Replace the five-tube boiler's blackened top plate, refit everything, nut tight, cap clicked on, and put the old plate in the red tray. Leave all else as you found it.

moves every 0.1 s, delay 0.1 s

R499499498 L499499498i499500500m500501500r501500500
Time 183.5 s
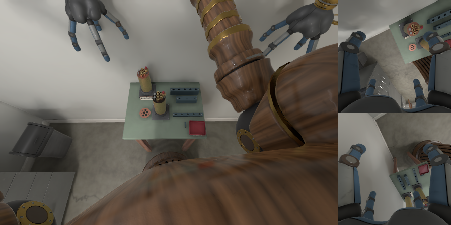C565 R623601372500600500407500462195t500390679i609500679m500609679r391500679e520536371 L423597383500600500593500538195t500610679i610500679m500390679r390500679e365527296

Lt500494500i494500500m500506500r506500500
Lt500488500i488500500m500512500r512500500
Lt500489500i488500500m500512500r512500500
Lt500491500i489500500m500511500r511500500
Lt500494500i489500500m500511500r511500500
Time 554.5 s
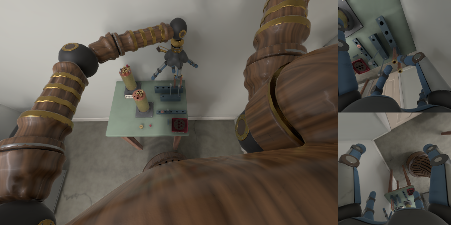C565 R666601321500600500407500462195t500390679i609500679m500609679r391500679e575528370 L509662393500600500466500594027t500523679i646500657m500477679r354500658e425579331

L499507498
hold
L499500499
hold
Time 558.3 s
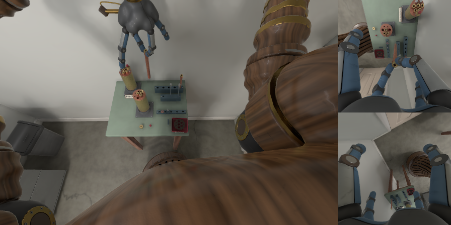C565 R666601321500600500407500462195t500390679i609500679m500609679r391500679e576528371 L470590360500600501427499569010t500515678i616500677m501485678r378500675e378538312

L471499477499489500500
L474499478499489500500
L478499480499490500500
L481499483499491500500
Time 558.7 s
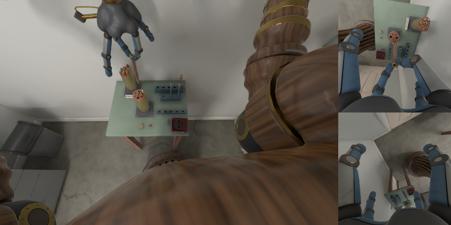C565 R666601321500600500407500462195t500390679i609500679m500609679r391500679e576528371 L459590351500600501417500556010t500515678i616500677m501485678r378500675e367536303

L486499487499492500500
L490500491499493500500e494503495
L494502494500495501500
L497507496500496500500
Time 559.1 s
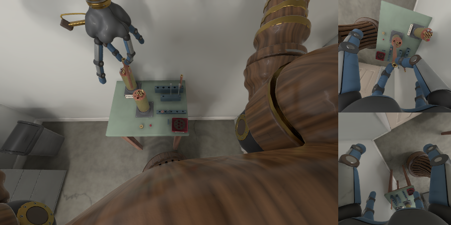C565 R666601321500600500407500462195t500390679i609500679m500609679r391500679e576528371 L454590348500600500412500547010t500515678i616500677m501485679r378500675e363536299

L498524498
L498540498t500484491m499525484
L499538498
L499526498
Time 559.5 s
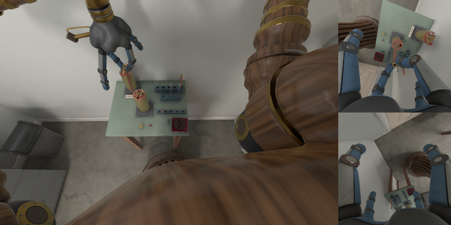C565 R666601321500600500407500462195t500390679i609500679m500609679r391500679e576528371 L454604347500600500411500545010t500515678i616500677m501485678r378500675e361543299

L500512498
hold
hold
hold
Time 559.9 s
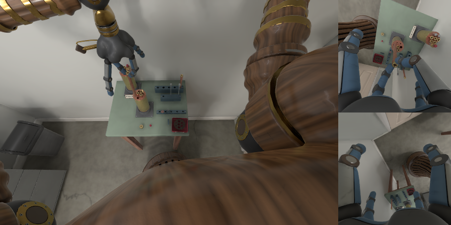C565 R666601321500600500407500462195t500390679i609500679m500609679r391500679e576528371 L454607347500600500411500545010t500515678i616500677m500485678r378500675e361545299

hold
L499500499
L499501499
L500503499
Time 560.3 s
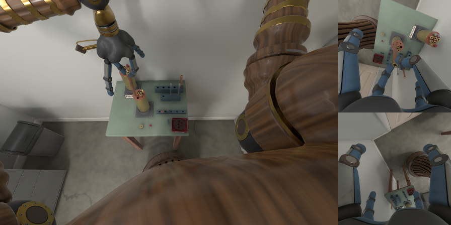C565 R666601321500600500407500462195t500390679i609500679m500609679r391500679e576528371 L454608347500600500411500545010t500515678i616500677m500485678r378500675e361545299

L500504499499500499500
L500505499e499512502
L500506500500500498500e500512502
L500506500500500498500
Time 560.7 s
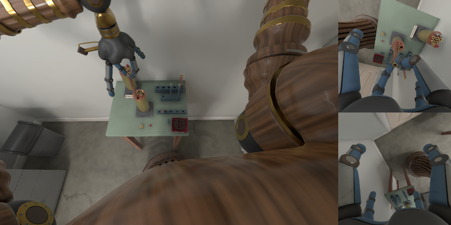C565 R666601321500600500407500462195t500390679i609500679m500609679r391500679e576528371 L454611348502600499411502545010t500515678i616500677m500485678r378500675e361549300

L500504499
L500502499500500499500
L500501499
hold
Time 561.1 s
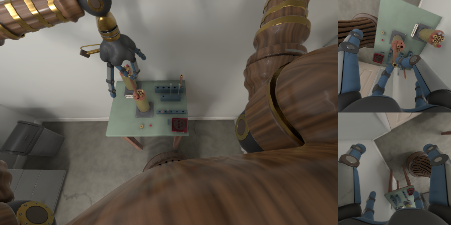C565 R666601321500600500407500462195t500390679i609500679m500609679r391500679e576528371 L455612348504600499411504545010t500515678i616500677m500485678r378500675e360550300

hold
hold
hold
hold
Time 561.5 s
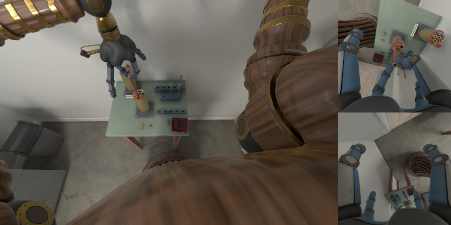C565 R666601321500600500407500462195t500390679i609500679m500609679r391500679e576528371 L455612348504600499411504545010t500515678i616500677m500485678r378500675e360550299

L500500498
L500501498
L500501498
L500502498
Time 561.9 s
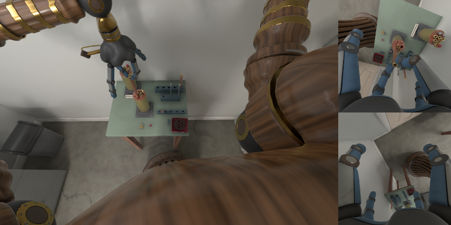C565 R666601321500600500407500462195t500390679i609500679m500609679r391500679e576528371 L455613348504600499411504545010t500515678i616500677m500485678r378500675e360551300

L500503498
L499503498
L499502498
hold
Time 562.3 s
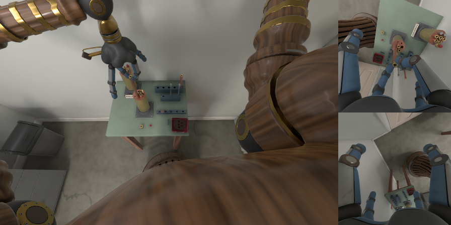C565 R666601321500600500407500462195t500390679i609500679m500609679r391500679e576528371 L455615348504600499411504545010t500515678i616500677m500485678r378500675e360551300

hold
hold
L499503498
L498509496501500499500
